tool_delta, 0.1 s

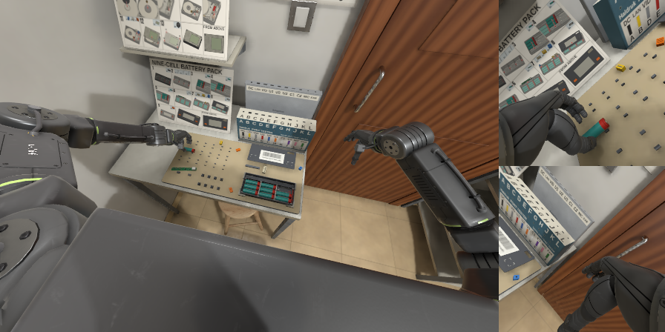R 356 480 341, 0 100 0, 7 0 100, 81, tips 13 -10 103, 18 89 104, 3 89 105, -11 90 102, -24 88 86. L -298 639 480, 0 100 -1, -24 -1 -97, 32, tips 13 -17 105, 20 -62 105, 5 -62 106, -8 -34 56, -18 -33 50. Base. Head 12 60. Camera 695, 0 87 50, 100 0 0

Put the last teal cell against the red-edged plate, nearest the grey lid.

R500500500 L496498502501500500501t500500500m500499500r500500500l500500499 B500500500
